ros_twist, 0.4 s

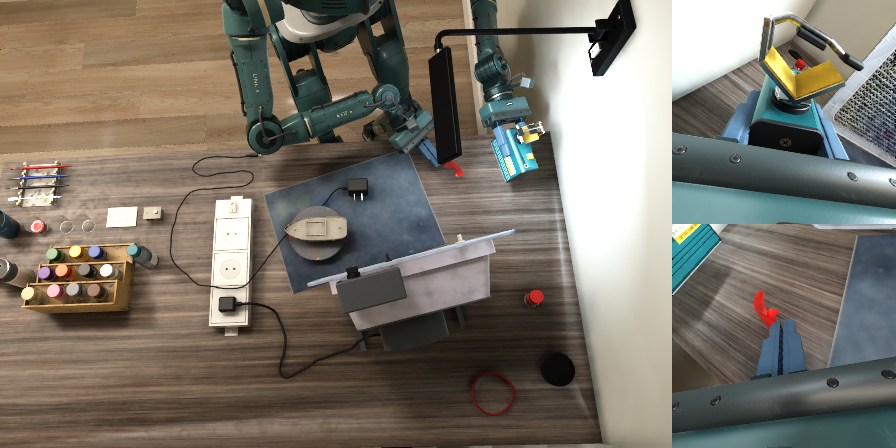R 450 35 800, 78 28 -56, 30 -95 -7, 2. L 538 199 860, 96 -20 -19, -13 -93 33, 50. Base. Camera 898 -367 2039, -32 8 -94, 45 89 -7

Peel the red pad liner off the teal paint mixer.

right_twist: {linear: {x: -0.015, y: 0.005, z: 0.015}, angular: {x: 0.10, y: 0.02, z: -0.01}}
right_gripper: {position: 0.005}
left_twist: {linear: {x: 0.031, y: -0.040, z: 0.074}, angular: {x: -0.24, y: 0.15, z: 0.29}}
left_gripper: {position: 0.040}
cmd_vel: {linear: {x: -0.001, y: 0.000}, angular: {z: 0.015}}
